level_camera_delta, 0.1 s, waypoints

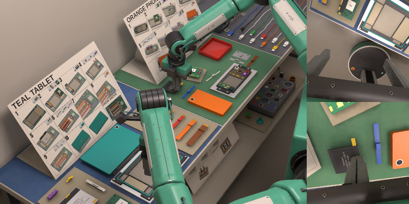R 40 1291 1552, 0 100 1, 82 1 -57, 1. L -39 1091 999, 0 100 0, 34 0 94, 110. Base. Camera 1318, -3 66 75, 100 4 0

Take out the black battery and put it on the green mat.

R502506499500500500499 L500500500500500500500 B500500500
